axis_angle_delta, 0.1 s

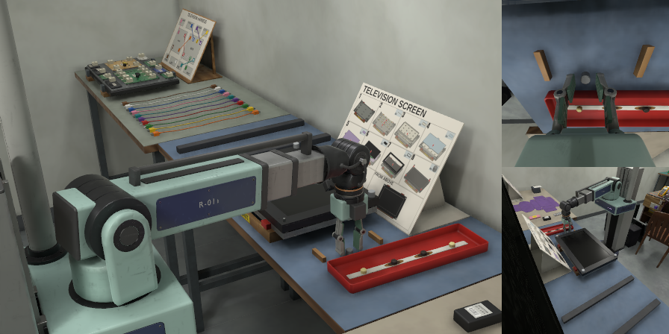R 619 123 826, 0 0 -100, 100 -1 0, 36. Base. Camera -118 -1017 1632, 37 84 -40, 90 -43 -6

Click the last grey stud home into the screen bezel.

position: 0.0 0.0 -0.9
